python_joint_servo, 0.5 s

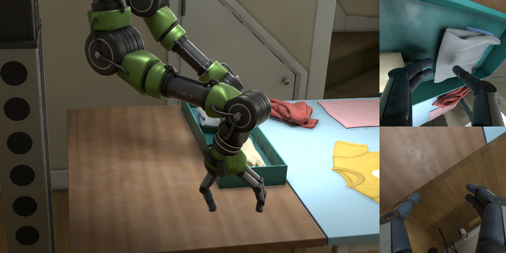R joints 43 1 84 -3 -112 -21, 363 -452 121, 27 1 -96, 88 -42 24, 90, tips 0 -54 146, 12 53 147, -12 52 147. L joints -29 22 30 -58 -92 -34, 491 176 55, 20 44 -87, -7 90 44, 38, tips 0 28 145, 12 -27 146, -12 -27 146. Torso joints 811. Base. Camera 34 -1543 788, 18 90 -39, 98 -18 4
right.servo_j([0.747, 0.023, 1.469, -0.045, -1.951, -0.368])
right.gripper.move(0.090)
right.move_thumb(0.000, -0.054, 0.146)
right.move_index(0.012, 0.053, 0.147)
right.move_middle(-0.012, 0.052, 0.147)
left.servo_j([-0.508, 0.383, 0.530, -1.021, -1.609, -0.591])
left.gripper.move(0.038)
left.move_thumb(0.000, 0.028, 0.145)
left.move_index(0.012, -0.027, 0.146)
left.move_middle(-0.012, -0.027, 0.146)
torso.move(0.811)
base.move(0.000, 0.000, 0.000)

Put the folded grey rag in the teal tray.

right.servo_j([0.747, 0.022, 1.470, -0.045, -1.952, -0.368])
left.servo_j([-0.498, 0.305, 0.725, -1.003, -1.633, -0.707])
left.gripper.move(0.039)
left.move_index(0.012, -0.028, 0.146)
